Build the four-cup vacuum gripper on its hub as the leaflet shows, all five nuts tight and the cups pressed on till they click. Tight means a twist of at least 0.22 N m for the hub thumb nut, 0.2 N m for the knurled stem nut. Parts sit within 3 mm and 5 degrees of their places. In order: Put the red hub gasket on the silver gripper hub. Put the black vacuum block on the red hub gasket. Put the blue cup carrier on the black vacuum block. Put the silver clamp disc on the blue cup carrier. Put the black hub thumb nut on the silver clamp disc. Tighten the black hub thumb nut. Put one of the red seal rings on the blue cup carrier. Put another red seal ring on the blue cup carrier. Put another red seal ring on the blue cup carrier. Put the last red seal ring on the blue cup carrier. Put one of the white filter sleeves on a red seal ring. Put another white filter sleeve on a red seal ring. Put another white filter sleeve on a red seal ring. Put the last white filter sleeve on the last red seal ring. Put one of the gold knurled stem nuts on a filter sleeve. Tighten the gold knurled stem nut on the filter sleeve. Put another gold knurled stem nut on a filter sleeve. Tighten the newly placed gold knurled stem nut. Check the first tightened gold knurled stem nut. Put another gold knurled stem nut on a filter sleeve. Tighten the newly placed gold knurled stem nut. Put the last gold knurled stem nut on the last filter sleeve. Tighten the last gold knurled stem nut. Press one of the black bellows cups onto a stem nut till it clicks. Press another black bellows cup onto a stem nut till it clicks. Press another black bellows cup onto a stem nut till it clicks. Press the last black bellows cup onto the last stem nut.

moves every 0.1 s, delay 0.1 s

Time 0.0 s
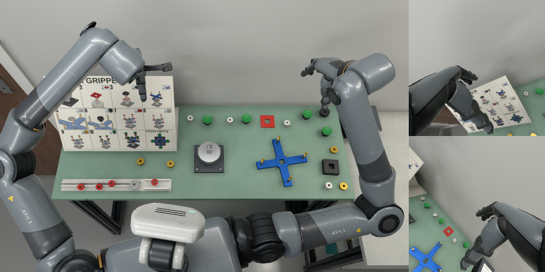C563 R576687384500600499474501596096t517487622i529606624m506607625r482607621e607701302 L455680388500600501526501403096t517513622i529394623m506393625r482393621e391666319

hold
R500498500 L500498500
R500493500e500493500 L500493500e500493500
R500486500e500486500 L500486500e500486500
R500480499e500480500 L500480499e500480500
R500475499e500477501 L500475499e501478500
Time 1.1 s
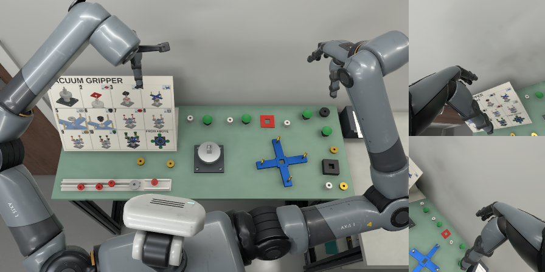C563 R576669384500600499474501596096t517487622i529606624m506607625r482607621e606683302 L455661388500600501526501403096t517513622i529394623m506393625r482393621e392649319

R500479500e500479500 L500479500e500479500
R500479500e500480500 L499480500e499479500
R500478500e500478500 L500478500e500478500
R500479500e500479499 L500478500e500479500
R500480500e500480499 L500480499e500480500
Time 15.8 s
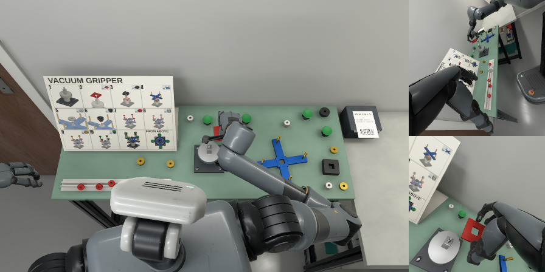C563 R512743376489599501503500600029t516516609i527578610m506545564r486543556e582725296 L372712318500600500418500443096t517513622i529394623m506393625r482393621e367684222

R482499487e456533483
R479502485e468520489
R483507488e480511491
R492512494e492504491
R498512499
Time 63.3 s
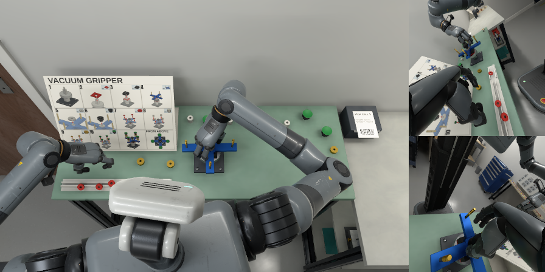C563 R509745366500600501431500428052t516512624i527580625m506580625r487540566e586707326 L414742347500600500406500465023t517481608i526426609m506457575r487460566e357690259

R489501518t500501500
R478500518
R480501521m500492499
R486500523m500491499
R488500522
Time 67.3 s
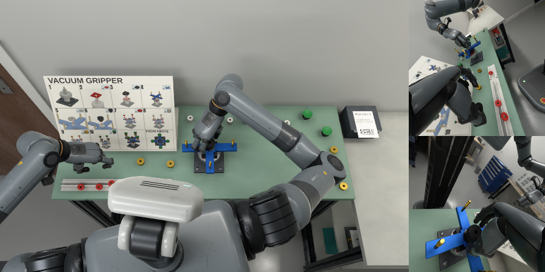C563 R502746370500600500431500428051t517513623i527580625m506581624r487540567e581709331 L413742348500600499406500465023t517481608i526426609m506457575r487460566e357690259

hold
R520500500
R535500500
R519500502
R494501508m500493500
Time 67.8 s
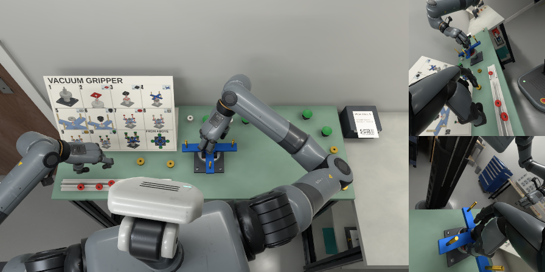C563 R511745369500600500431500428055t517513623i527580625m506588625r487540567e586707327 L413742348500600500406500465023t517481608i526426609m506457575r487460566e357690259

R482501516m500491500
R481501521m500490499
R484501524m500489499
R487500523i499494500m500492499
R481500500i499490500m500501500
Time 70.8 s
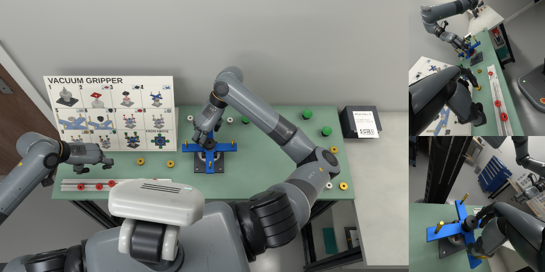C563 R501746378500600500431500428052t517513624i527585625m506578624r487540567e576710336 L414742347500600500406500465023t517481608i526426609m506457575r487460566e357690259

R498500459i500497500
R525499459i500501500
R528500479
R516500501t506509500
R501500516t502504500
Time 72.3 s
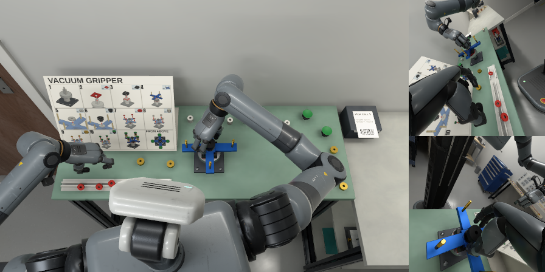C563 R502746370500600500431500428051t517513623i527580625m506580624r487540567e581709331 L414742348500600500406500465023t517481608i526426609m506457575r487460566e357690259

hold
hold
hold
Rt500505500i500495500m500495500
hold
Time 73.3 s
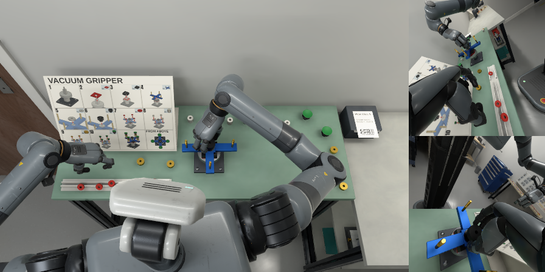C563 R503746370500600500431500428035t517520624i526572625m506572624r487540567e581709331 L414742348500600500406500465023t517481608i526426609m506457575r487460566e357690259

Rt500504500i500500501m500495500
Rt500501500i500501500m500495500
Rt500505499i500496499m500498499
Rt501518496i499489497m500493497r500500498
Rt502520495m500492497r500500497
Rt502522494i499488497m500490496
Rt503525493i499487497m500489496r500500497
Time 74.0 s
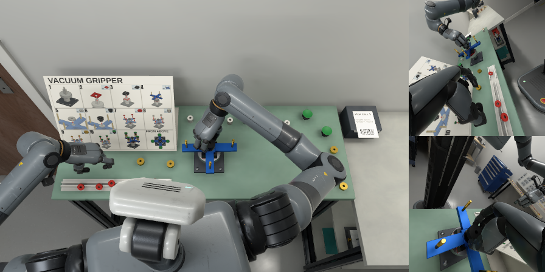C563 R503746370500600500431500428028t517524623i526570625m506567624r487540564e581709331 L414742348500600500406500465023t517481608i526426609m506457575r487460566e357690259

Rt503525492i499486496r500500497
Rt503527491i499485496m500487495
Ri499484496r500500497
R500500499t503528491
R500500499500509500500t503531489i499482495m500486494r500501497
R500500499500524500500t504533488i498481495m500485494
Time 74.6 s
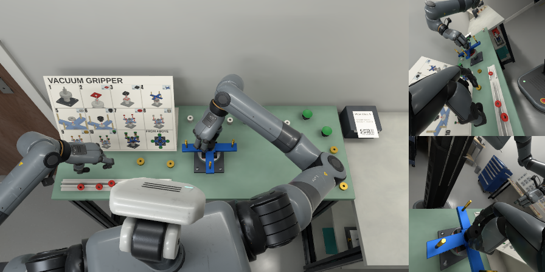C563 R503746370500600500427500432027t516524623i526569625m506566624r487540559e582709330 L414742348500600500406500465023t517481608i526426609m506457575r487460566e357690259

R500500499500535500500r500501498
R500501499501538500500r500501498
R499501500501539500500e515505466
R499501500500539501500t508534488i499483495r500501499
R499501500500539501500
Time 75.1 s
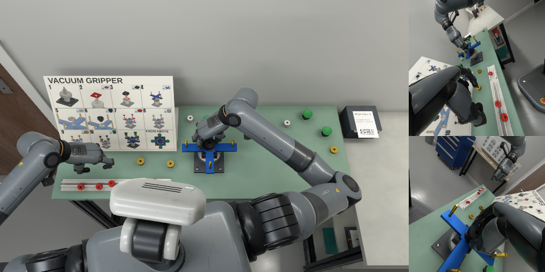C563 R503746370500600500400500494027t513524623i525568625m506566624r487542556e590711314 L414742347500600500406500465023t517481608i526426609m506457575r487460566e357690259

R499501500501539500500e504509470
R499501500501539500500t509534487
R499501500501539500500
R499501500500536500500e486522477
R498501500500532500500e466540473
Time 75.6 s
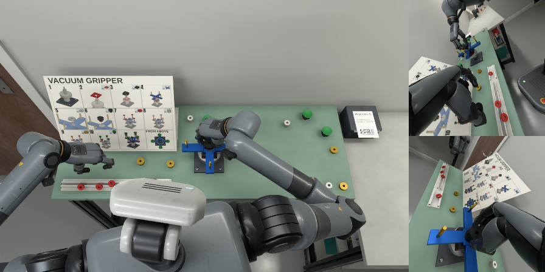C563 R503746370500600500420500560027t513524623i525568625m506567624r486542556e589719300 L414742347500600500406500465023t517481608i526426609m506457575r487460566e357690259

R498501500501529500500t511534487e451547470
R498501500500524500500e460533478
R498501500500519499500t513534487m500484494
R500500500500498500500
R500500500
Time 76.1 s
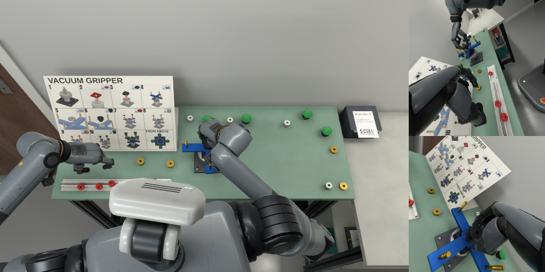C563 R503746370499600500442499581027t513524623i525568625m506567624r486542556e575731291 L414742348500600500406500465023t517481608i526426609m506457575r487460566e357690259

R499500500500497500500t513535487
hold
hold
R499500500500500500500
hold
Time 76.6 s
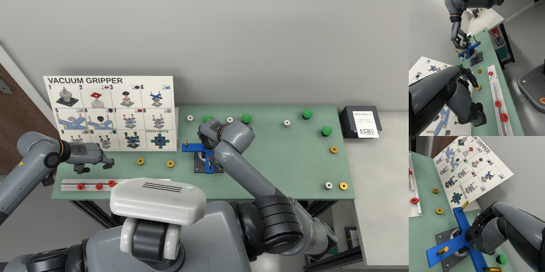C563 R503746370499600500439499579027t514524623i525568625m506566624r486542556e576731291 L414742348500600500406500465023t517481608i526426609m506457575r487460566e357690259

hold
Rt512535486i498483494
Rt512533488i498484495m500486494
R499500499500500500500t506517496i499492498m500493497
R498500499500498499500t499500500i500500501m500500501e496503501
R498500499500498499500t500499500i500501500m500501500e494503501
R498501499499498500500t500499500i500501500m500501500
Rt501499499i500502499m500502499
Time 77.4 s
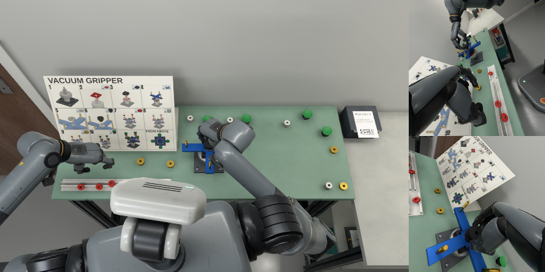C563 R502746370500600500436500577031t514521624i526570625m506568625r486542556e575731291 L414742348500600500406500465023t517481608i526426609m506457575r487460566e357690259

Rt501498500i500503500m500503500
Rt502493500i501508500m500510500r500499504
Rt503493500m500511500r500499505
Rt502496500m500508500r500499505
Rm500502500r500499506
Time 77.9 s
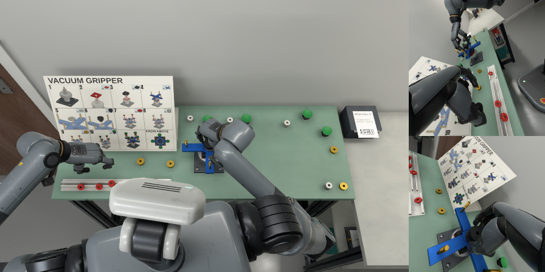C563 R502746370500600499436500577047t516515623i526577625m506578625r487541560e575732292 L414742348500600500406500465023t517481608i526426609m506457575r487460566e357690259

Rm500499500r500499505
Rr500499504
Rt500501500
Rr500500501
hold
R501500499e496503497
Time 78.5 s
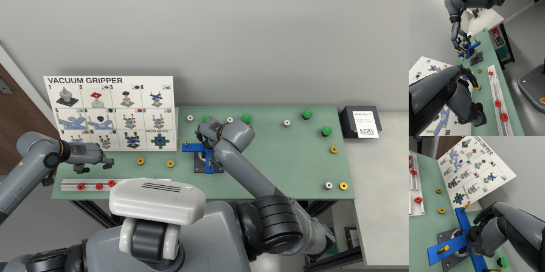C563 R502746370500600499436500577047t517515623i526578625m506578625r487540566e575732292 L414742348500600500406500465023t517481608i526426609m506457575r487460566e357690259

Re496503496
hold
hold
R500499500e494504498
R500493501501500499500e460521490
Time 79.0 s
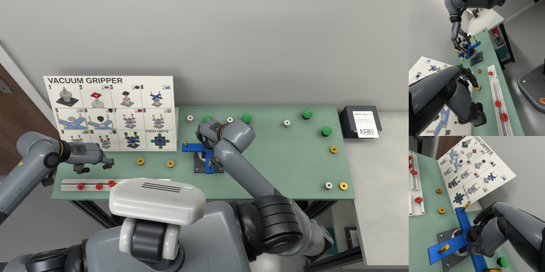C563 R502746370500600499436500577047t517515623i526578625m506578625r487540566e573733290 L414742348500600500406500465023t517481608i526426609m506457575r487460566e357690259

R500487500e427531484
R499485499e419525487
R501482499499499500500e415514496
R505479499e411504504
R506483499499499499500e433497507
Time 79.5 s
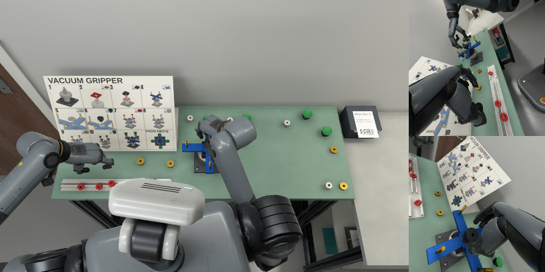C563 R503738370499600500435499576046t517515623i526578625m506578625r487540566e530743285 L414742347500600500406500465023t517481608i526426609m506457575r487460566e357690259

R503492499499499499500e469496505
hold
hold
hold
R505498509500496500500e511502514 L510502500t500498500i500501500
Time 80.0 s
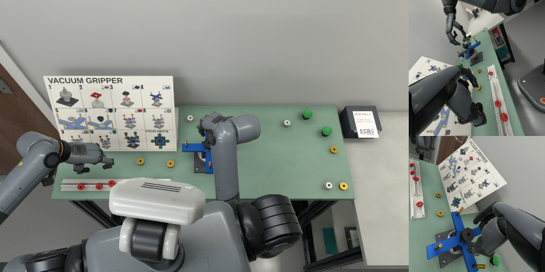C563 R504735370500600500435500576046t517515623i526578625m506578625r487540566e523742286 L414742348500600500406500465023t517481608i526426609m506457575r487460566e357690259

R514497520500492500500e524503529 L522504500500501500500t500497499i500503499m500500499
R529495529500487500500e543501541 L537508502500503500500t500498500i500502500m500500501
R543493533500482500500e562495544 L548511503500503500500i500501500m500499500
R555492528500479501500e573487537 L555515502500504500500t500497500i500503500m500500498r500500498
R562491519500478501500e576478524 L556519500501505500500t500501500i500501500m500499500r500500501
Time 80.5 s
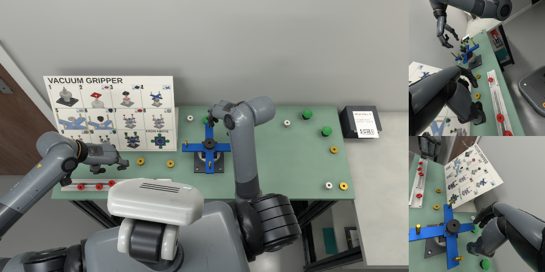C563 R518733382501600499419501558046t517515623i526578625m506578625r487540566e548740306 L431747348500600499405500469020t517479608i526429609m506456575r487460566e362701269

R565491507501478501500e576471508 L551527500501505500500t500498499i500503499m500500499r500500499
R566491497501479501500e572466494 L544534500500504499500t500501500i500499500m500500502r500500501
R564493487500485500500e565464480 L531538499500503499500
R560495481500492500500e556463468 L517536499501502500500m500500501r500500501
R552497477500496501500e545464463 L506528499
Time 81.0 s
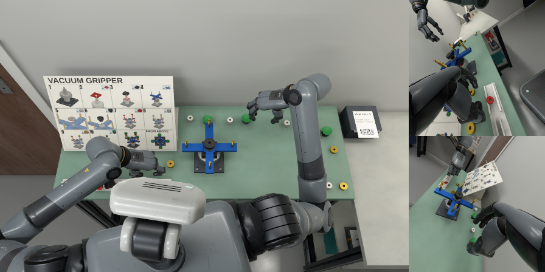C563 R553729383501600500404501527046t517515623i526578625m506578625r487540566e585722301 L454764349500600499403499477019t517478607i526430608m506456575r487460566e372715279

R542498477e533467464 L500518499
R530499482500500500500e523474471 L498510499
R518500488e514481480 L499504500
R509500494e507490490
hold
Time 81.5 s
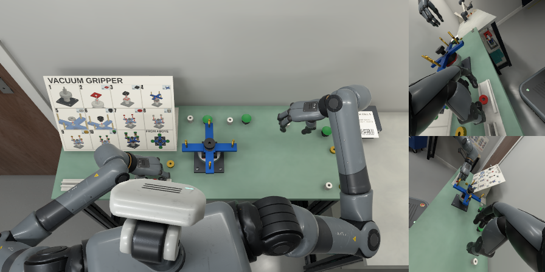C563 R571728374500600500403500525046t517515623i526578625m506578625r487540566e596710288 L455771349499600499403499477019t517478607i526429609m506456575r487460567e373716278

hold
hold
hold
L499509500
L499518501t500498500i500502500
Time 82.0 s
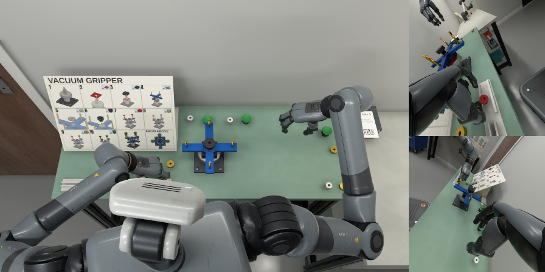C563 R571728374500600500403500525046t517515623i526578625m506578625r487540566e596710288 L455772349499600500403499477019t517478607i526429609m506456575r487460567e374717278

L500518501t500495500i500504500
L500513500i500504500
L500508500i500504500
Lt500498500i500504500
Li500504500
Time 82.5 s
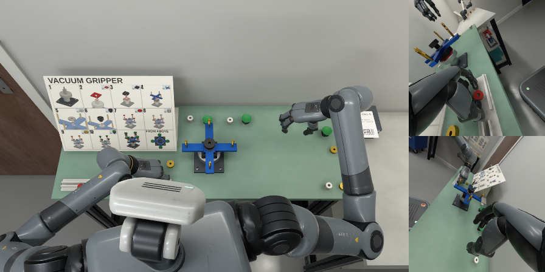C563 R571728374500600500403500525046t517515623i526578625m506578625r487540566e596710288 L455778349499600500403499477011t517473607i526435609m506456575r487460567e375719278

Lt500498500i500504500
Lt500497500i500504500
Lt500497500i500504500
Lt500500499i500501499
Lt501498498i500503498m500500498r500500498
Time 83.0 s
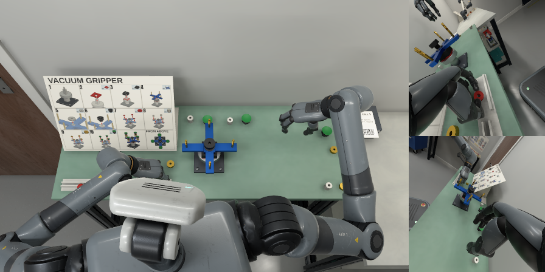C563 R571728374500600500403500525046t517515623i526578625m506578625r487540566e596710288 L455778349499600500403499477008t517472608i525438609m506456575r487460567e375718278

Lt501497498i500504498m500500497r500500497
Lt501495499
L500499500m500500497r500500497
L500496500i499505498m500500497r500500497
L500492502t500495498m500500497
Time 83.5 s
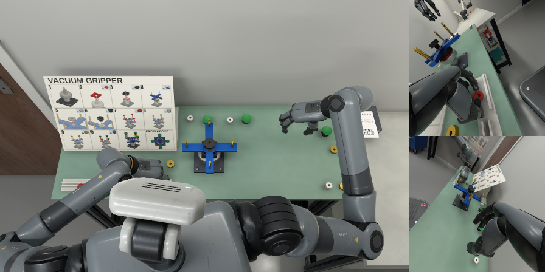C563 R571728374500600500403500525046t517515623i526578625m506578625r487540566e596710288 L455778349499600500403499477008t518471608i525439609m506456571r487460562e375718278

L499491508m500500497r500500497
L498493514
L498498518t501495498m500500497r500500497
L497503519
L498508515m500500497r500499498
